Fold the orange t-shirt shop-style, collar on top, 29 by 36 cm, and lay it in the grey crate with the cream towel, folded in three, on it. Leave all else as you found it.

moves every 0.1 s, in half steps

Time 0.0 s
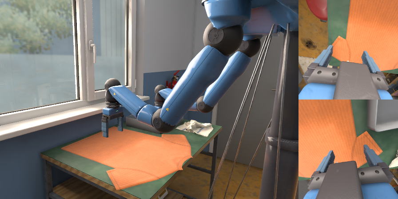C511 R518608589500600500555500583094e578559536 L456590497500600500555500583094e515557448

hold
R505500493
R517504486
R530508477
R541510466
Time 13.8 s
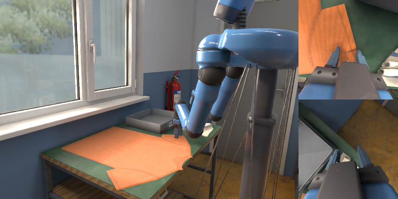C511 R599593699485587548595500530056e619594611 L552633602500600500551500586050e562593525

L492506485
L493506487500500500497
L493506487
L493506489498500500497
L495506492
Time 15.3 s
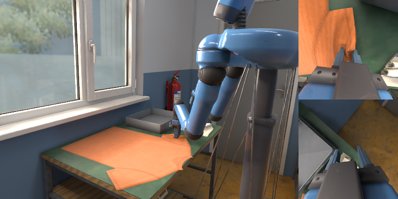C511 R598593699485587548595500530056e619594611 L551633599500600500551500586027e561594522

L498506498498500500497
hold
L500506498500500500497
hold
L498506498498500500497
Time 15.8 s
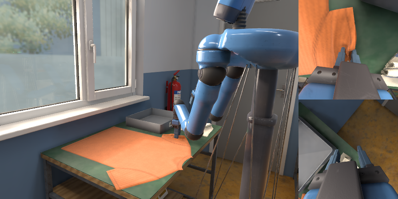C511 R599593699485587548595500530056e619594611 L551633599500600500551500586022e561594522

L498506498498500500490
L500506498500500500490
L500506496500500500494
L500506496498500500495
L498506496
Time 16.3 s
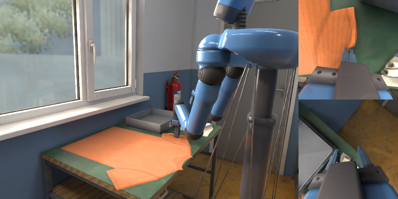C511 R599593699485587548595500530056e619594611 L551633599500600500551500586004e561594522

hold
L498506496
L498506496500500500490
hold
hold
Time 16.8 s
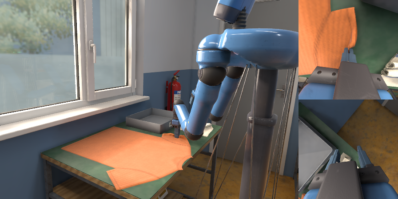C511 R599593699485587548595500530056e619594611 L550633598500600500550500586004e561594522

L497498492502502500500
L495490488504502498500
L490476485506500495500
L488466481510500495500
L483462473513500493500
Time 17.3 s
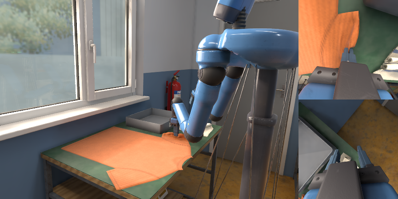C511 R598593699485587548595500530056e619594611 L548628595504600507551492586004e560596518

L481462466515500492500
L478464462517500492500
L476468458519500492500
L473474454519500492500
L473480452520502494500
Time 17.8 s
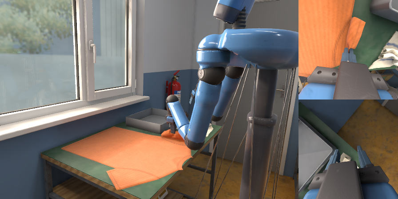C511 R598593699485587548595500530056e619594611 L541619583511596524550473583004e559600505

L473486452520502494500
L471490455518500494500
L474492458516500494500
L478494464514500495500
L485496473510500497500
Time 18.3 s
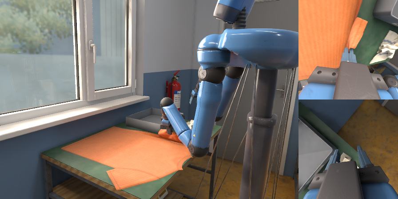C511 R598593699485587548595500530056e619594611 L535616572516591539548459577003e561603491

L490500481508500497500
L495500490
hold
hold
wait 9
L502500502500502500500 B501500501
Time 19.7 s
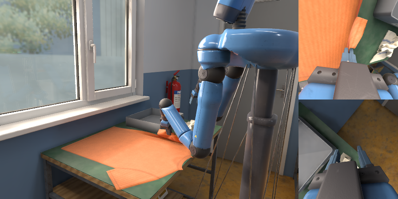C511 R598593699485587548595500530056e619594611 L534616570517590541548456576003e562603488

L507500505 B501501504
L511500509500504500500 B502502507
L517500510 B503503509
L519498514502504500500 B504504512
L524500518502506500500 B505505515
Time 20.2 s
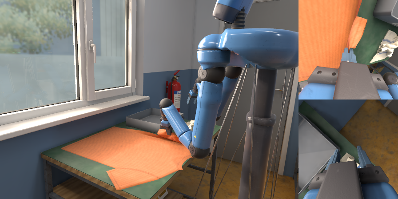C511 R591593698484587547595500533056e614594611 L534616570517590541548457576003e561603488

L528500521500508498500 B506505517
L532500523500508498500 B506506518
L535500525500508500500 B506507520
L535498525500510500500 B507507522
L537498525502510500500 B508507522
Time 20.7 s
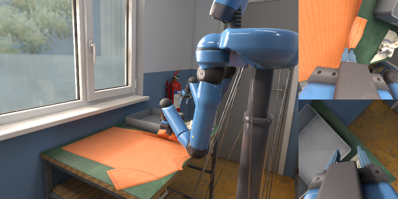C511 R573593695480587546592500540056e602594610 L534616570517590540549457576003e558603486

L537500527502508500500 B507507522
L537500529500508500500 B507507522
L537498527500510500500 B507507522
L537498525502508498500 B507507521
L532498523502508498500 B506506520
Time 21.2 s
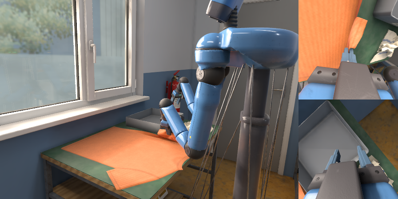C511 R553593690477587544588500547056e589594607 L534616570517590541548456576003e555602484

L530500521500508500500 B506506519
L528500521500506500500 B506505517
L524498518500506500500 B505505514
L517498514 B504504511
L515500511502504500500 B503503509
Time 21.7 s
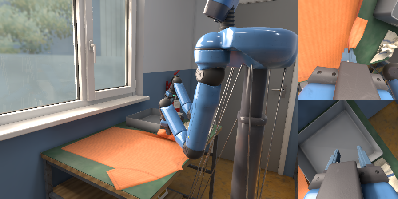C511 R538593685474587543585500552056e579594605 L533616570517590540548457576003e553602483

L511500507 B502501507
L506500503
hold
hold
hold
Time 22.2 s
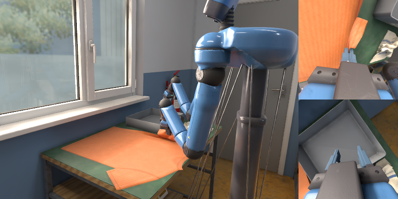C511 R536593684473587542585500553056e578594604 L533616570517590541548456576003e553602482

hold
R489500491500498500490
R476502484500494500500
R461502476502490502500 L500500498502500500500
R451504467502486502500 L500500496504500498500
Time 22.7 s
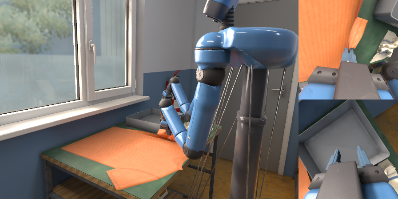C511 R531594681471586542582500557046e577595603 L533616570517589542548456576003e553602482

R438506458502482502500 L498500496
R427508453502480502500 L498500496502500498500
R423510451500478502500 L498500496504500498500
R423512453500478502500 L498500496
R425512453502480504500 L498500496504502500500
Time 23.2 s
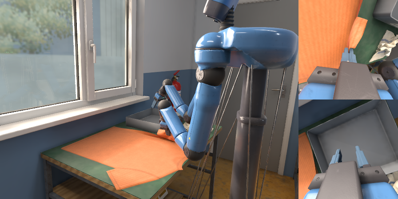C511 R511596669463585536570500571046e572596598 L533617569519588544547453574003e554602480

R425512453502480504500 L500500496
R423512453502478502500 L499500494502500498500
R423514455502478502500 L497500494504500498500
R423516455500484504500 L498500496504500498500
R423516455500488504500 L500500496
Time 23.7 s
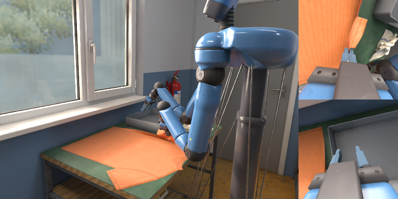C511 R490601656455584530556500583046e566595594 L532617568520586546547450573003e554603478

R423518455500490502500 L500498496502500498500
R423520455502490502500 L498498496504500498500
R424522457502490504500 L498500496504500498500
R424524459500492504500 L498500496504500498500
R426528465500492502500 L498500496
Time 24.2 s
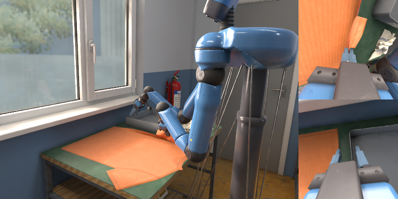C511 R468607644451583527548500588046e559593590 L532617567522585548546447571003e555603476

R427530471500492502500 L500500496502500498500
R427534477500494502500 L500500496504502498500
R428538483 L500500496
R437538488 L500500496502500500500
R449534493500498502500 L498500496502500498500
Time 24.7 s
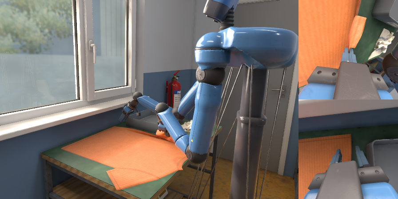C511 R448617638449582525544500590046e549588590 L531617566523583550546445570003e555603475

R464528497 L498500498502500498500
R474518501 L500500498502500500500
R488508501
R498502500
hold
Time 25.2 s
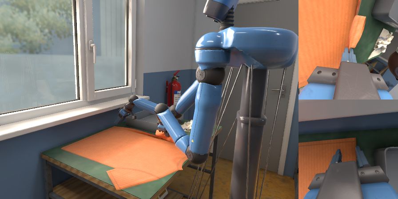C511 R442621637448582525543500590046e545585591 L531617565524583551546444569003e556603474

hold
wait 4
R498502504
R497506508
R495512513
R493518515
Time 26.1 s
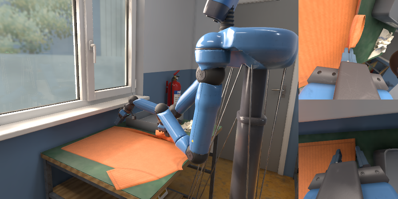C511 R441623639448582525543500590046e544584592 L531617565524583551546444569003e556603474

R492524517
R491528515
R493526511502500498500
R495524507
R494518503
